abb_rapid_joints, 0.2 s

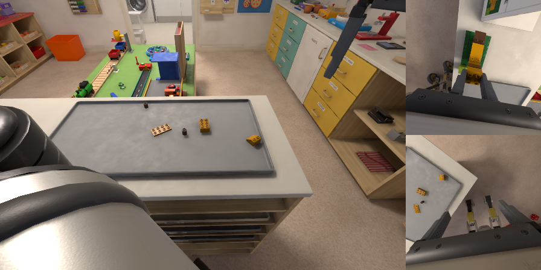R joints 125 10 -95 80 -56 97 -109, 404 8 317, 0 0 -100, 0 -100 0, 110. L joints 89 144 -79 81 -91 100 -114, -72 676 161, 0 0 -100, 77 64 0, 30. Torso joints 356. Base. Head 40 46. Camera 102 52 430, 53 45 -72, 64 -76 0
T_ROB_R: MoveAbsJ [124.9,10.1,-94.8,80.1,-56.4,97.4,-109.2], vmax, fine, tool0;
T_ROB_R: g_MoveTo 110.0;
T_ROB_L: MoveAbsJ [88.9,144.1,-78.9,80.5,-90.9,100.3,-114.1], vmax, fine, tool0;
T_ROB_L: g_MoveTo 30.4;
Set_torso [356.0];
Set_base [0.0,0.0,0.0];
Set_head [40.2,45.8];

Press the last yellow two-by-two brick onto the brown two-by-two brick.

T_ROB_R: MoveAbsJ [124.9,9.6,-94.8,79.7,-56.3,97.5,-109.2], vmax, fine, tool0;
T_ROB_L: MoveAbsJ [90.2,144.1,-81.5,80.4,-91.6,98.5,-114.3], vmax, fine, tool0;
T_ROB_L: g_MoveTo 0.0;
Set_head [40.0,45.8];
